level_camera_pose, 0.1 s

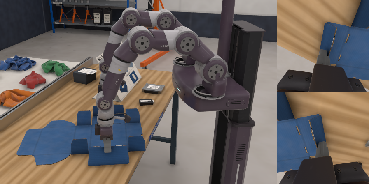R -169 746 1503, 1 100 1, -9 -1 100, 0. L -132 745 1086, 1 100 -1, -9 1 100, 0. Base. Camera 821, 0 41 91, 100 1 0
R458687626501600501491499600000 L467686521501600499491501600000 B500500500

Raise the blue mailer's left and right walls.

R458690623501600500491500600000 L467690524501600500491500600000
